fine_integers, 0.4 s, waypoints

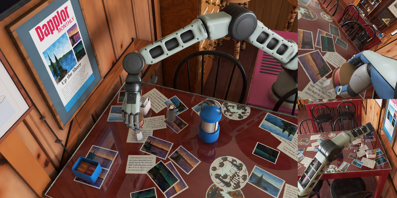R 845 -636 884, 1 -2 -100, 97 25 1, 50, tips 13 9 104, 18 71 105, 3 72 105, -11 68 102, -23 68 92. Camera 1398 -276 1649, -62 -33 -71, -39 92 -9
84539,-63573,88381,19063,24727,-89,4950,1281,934,10416,1813,7055,10547,327,7234,10536,-1065,6826,10237,-2295,6835,9208

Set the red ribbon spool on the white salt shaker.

84590,-63561,88034,19149,24859,-138,3528,1295,2296,10334,1779,6276,10533,337,6625,10454,-1041,6581,10220,-2288,6922,9210
